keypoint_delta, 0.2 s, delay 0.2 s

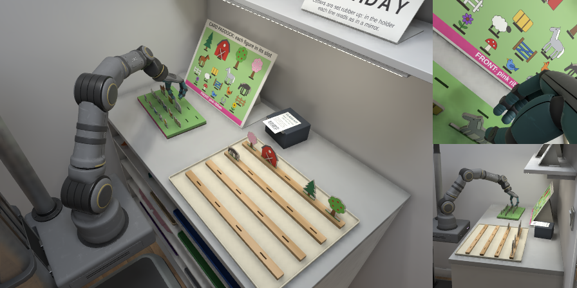R -166 680 1013, 0 100 -2, 92 0 40, 15, tips 13 26 105, 18 54 106, 3 53 105. Base. Camera 769, -1 68 73, 100 1 0

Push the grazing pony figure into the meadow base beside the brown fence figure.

R548483435501500498508499506t500500500i500500500m500500500 B500500500
